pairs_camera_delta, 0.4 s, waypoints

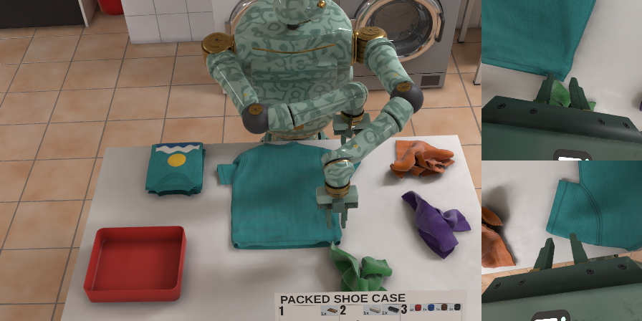R 348 -44 1972, 8 70 71, -100 5 6, 30. L 272 180 1769, 7 81 58, 100 -5 -5, 30. Base. Camera 1455, -8 -71 -71

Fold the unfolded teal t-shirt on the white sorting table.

R: position x=+14 y=+39 z=+35 | L: position x=+1 y=+36 z=+30 rotation rx=+9.5 ry=-0.4 rz=-0.5 | base forward=+0 left=+0 turn_left=+0.0
